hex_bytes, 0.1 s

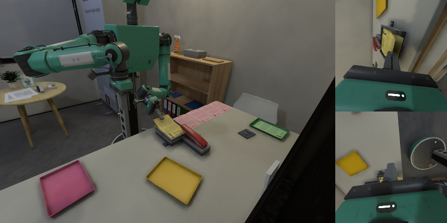R -172 291 549, 0 100 0, -64 0 77, 0. L -19 443 714, 57 44 -69, -28 90 35, 2. Base. Camera 1361, 2 49 87, 100 -4 0

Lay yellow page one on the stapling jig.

800800800800800800FF27FA7DC82A7AE80D7EFFFF800800800
